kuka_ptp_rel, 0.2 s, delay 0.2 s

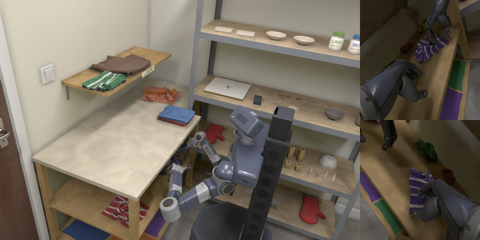R joints -8 19 20 112 16 -95 -29, 480 -194 512, 5 3 -100, 92 38 6, 39, tips 15 20 124, 21 74 125, 4 74 126, -13 74 122, -28 76 109. L joints 45 74 -99 111 47 -45 33, 468 27 531, 15 -14 -98, -70 69 -20, 40, tips 15 -19 124, 21 -74 125, 4 -75 125, -13 -75 122, -28 -77 109. Torso joints 178. Base. Camera -116 1408 1837, 31 -81 -50, -91 -40 7

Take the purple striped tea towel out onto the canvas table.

R: PTP_REL {A1 0.00, A2 0.14, A3 -0.13, A4 -0.42, A5 -0.43, A6 0.25, A7 0.12}
L: PTP_REL {A1 -0.57, A2 0.47, A3 -0.12, A4 -1.15, A5 1.99, A6 0.92, A7 -1.88}
L: GRIP(40.6)
